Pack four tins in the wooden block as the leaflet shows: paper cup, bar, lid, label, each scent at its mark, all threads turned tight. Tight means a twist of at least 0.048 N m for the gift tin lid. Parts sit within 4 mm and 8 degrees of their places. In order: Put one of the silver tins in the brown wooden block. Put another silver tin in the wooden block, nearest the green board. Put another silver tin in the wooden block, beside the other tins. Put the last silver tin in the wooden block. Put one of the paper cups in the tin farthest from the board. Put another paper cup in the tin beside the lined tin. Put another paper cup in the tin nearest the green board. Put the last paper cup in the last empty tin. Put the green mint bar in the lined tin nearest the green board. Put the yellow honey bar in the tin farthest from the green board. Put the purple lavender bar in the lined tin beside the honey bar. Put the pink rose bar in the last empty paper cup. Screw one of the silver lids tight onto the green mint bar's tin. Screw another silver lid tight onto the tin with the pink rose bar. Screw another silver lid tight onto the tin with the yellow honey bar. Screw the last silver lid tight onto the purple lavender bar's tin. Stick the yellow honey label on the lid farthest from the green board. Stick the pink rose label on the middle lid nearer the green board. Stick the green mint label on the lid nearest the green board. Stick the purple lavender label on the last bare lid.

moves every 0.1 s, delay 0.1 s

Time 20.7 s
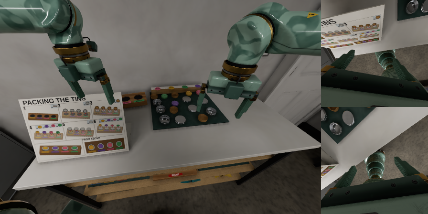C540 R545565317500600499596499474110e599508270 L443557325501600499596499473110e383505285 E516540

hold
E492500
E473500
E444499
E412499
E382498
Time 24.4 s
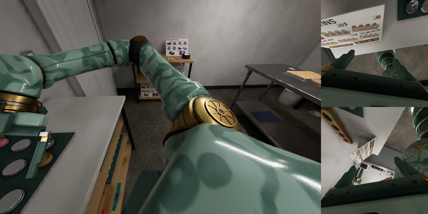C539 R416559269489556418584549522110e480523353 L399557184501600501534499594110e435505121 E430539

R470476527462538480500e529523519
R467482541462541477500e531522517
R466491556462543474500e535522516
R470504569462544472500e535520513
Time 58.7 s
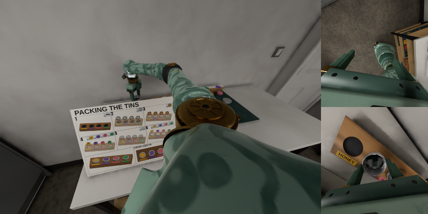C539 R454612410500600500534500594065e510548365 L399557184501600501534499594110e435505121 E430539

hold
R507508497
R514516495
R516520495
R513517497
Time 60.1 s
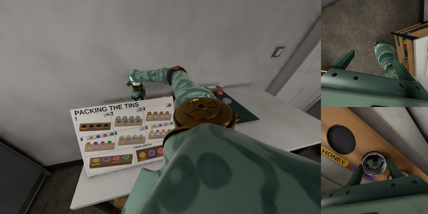C539 R460625408500600500534500594065e516551366 L399557184501600501534499594110e435505121 E430539

hold
hold
hold
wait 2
R502484500
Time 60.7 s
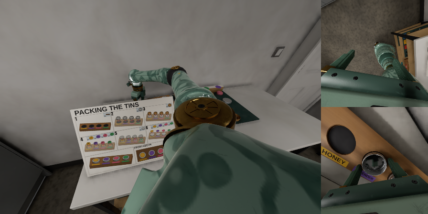C539 R460625408500600500534500594076e516551366 L399557184501600501534499594110e435505121 E430539

R507470499
R525465497
R544470494
R558479493
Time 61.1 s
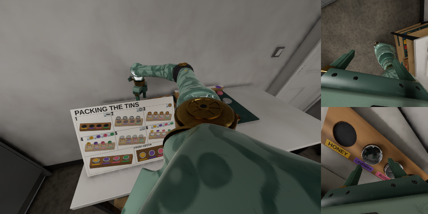C539 R467614408500600501534499594076e522548366 L399558184501600501534499594110e435505121 E430539

R563488492499500500503
R565495492
R565498492e553495480
R565500491
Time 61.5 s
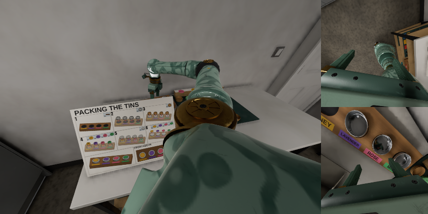C539 R492609405500600501534500594079e546544361 L399557184501600501534499594110e435505121 E430539

R565500491
R566501491
R566501492e539497470
R565503492e536501468
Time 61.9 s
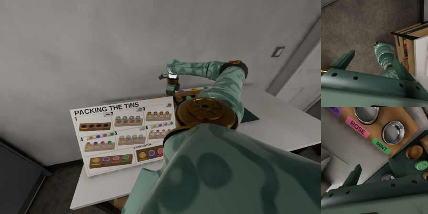C539 R519609401500600500534500594079e565541350 L399557184501600501534499594110e435505121 E430539

R564507492e532503468
R562513492500500499500e527505470
R556519493e520509476
R543524494
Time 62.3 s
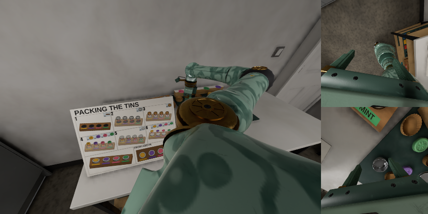C539 R544613398500600500534500594079e578543338 L399557184501600501534499594110e435505121 E430539

R527524496
R513514498
R504505500
hold
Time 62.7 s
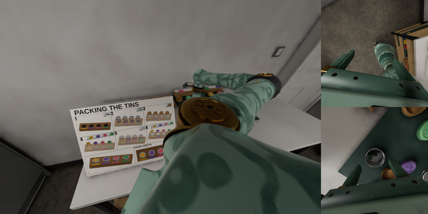C539 R555620396500600500534500594079e582546333 L399557184501600501534499594110e435505121 E430539

hold
hold
R499510501
R499520502
R499523502
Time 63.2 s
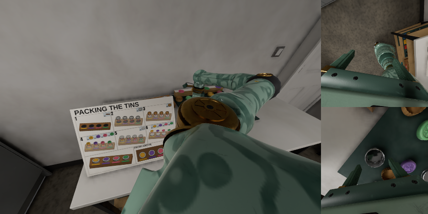C539 R554622397500600500534500594079e582547333 L399557184501600501534499594110e435505121 E430539

R500519501e498513501
R500513500e499510500
R501507499
R500503500
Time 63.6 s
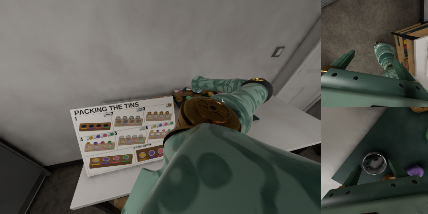C539 R554630397500600500534500594079e580552335 L399557184501600501534499594110e435505121 E430539

hold
hold
R500499500500500500481
hold
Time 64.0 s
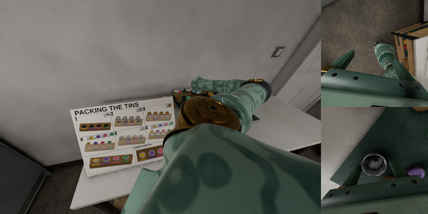C539 R554632397500600500534500594079e580552335 L399558184501600501534499594110e435505121 E430539

hold
hold
hold
hold
R500483499500498500500
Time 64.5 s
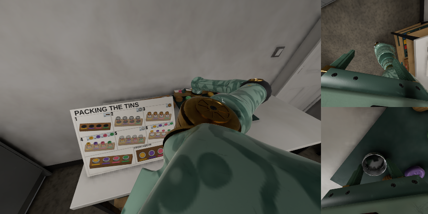C539 R554631397500600500534500594065e580552335 L399557184501600501534499594110e435505121 E430539

R497466499500493500500
R481457499500476500500e501486500
R461460498500459500500e495492507
R443471498500452500500e486497518
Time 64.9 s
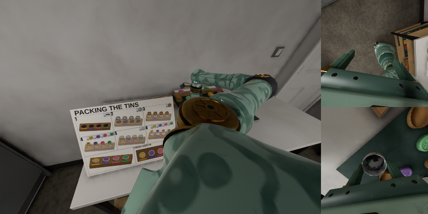C539 R549618397500600500512500599065e581547334 L399557184501600501534499594110e434505121 E430539

R434484499500452500500e478502526
R431493499500455500500e472504530
R430497498500458500500e468503531
R430498498500462500500e464501531
